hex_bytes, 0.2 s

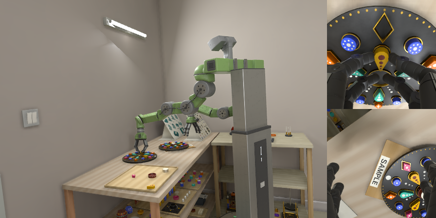R 225 378 1966, 0 100 0, -80 0 -60, 126, tips 18 -74 147, 18 74 147, -18 74 147, -18 -74 147. L -212 457 1774, -3 97 -23, 99 0 -13, 18, tips 18 17 147, 18 -18 147, -18 -10 144, -18 10 144. Base. Camera 497, -1 7 100, 100 7 0

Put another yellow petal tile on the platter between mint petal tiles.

80080080080080080000080080080080080080080080080080080080080A802830800800800F9080082C80B8007D68148007C8813800838813800800800
